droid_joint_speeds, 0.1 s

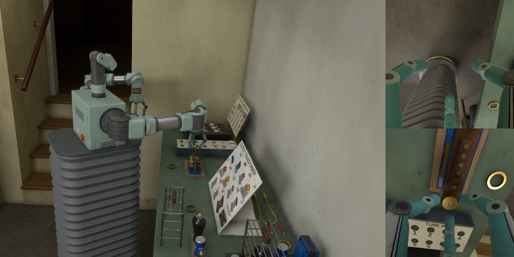R joints 89 9 -94 66 -122 104 72, 584 -22 977, 0 0 -100, -69 73 1, 39, tips 0 -27 146, 24 14 147, -24 13 147. L joints 92 74 -83 116 -127 120 1, 399 401 1049, 1 0 -100, 100 0 1, 81, tips 0 48 146, 42 -25 146, -42 -24 147. Torso joints 417. Base. Camera -449 -1477 1779, 53 77 -36, 84 -54 8

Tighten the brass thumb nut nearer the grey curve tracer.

[-0.05, 0.00, -0.01, 0.00, -0.02, -0.04, 0.02, 0.73, 0.000, 0.000, 0.000, 0.000, 0.000, 0.000, 0.000, 0.000, 0.000, 0.00, 0.00, 0.00, 0.00, 0.00, 0.00, 0.00, 0.43, 0.000, 0.000, 0.000, 0.000, 0.000, 0.000, 0.000, 0.000, 0.000, -0.001, 0.000, 0.000, 0.00]
